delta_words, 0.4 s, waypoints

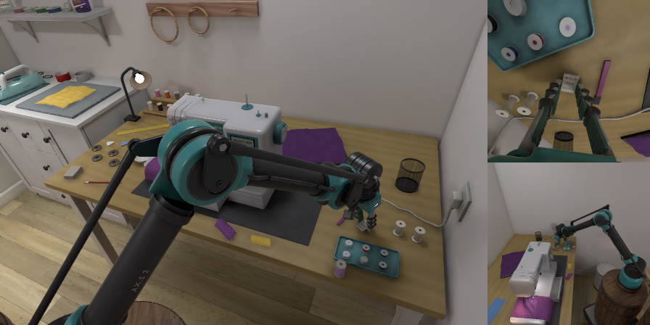R 311 769 635, 22 97 14, -54 0 84, 29. Camera 795, -6 62 79, 100 10 0

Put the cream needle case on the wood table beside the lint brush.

R down 4 away 1 tipaway 0 open 13
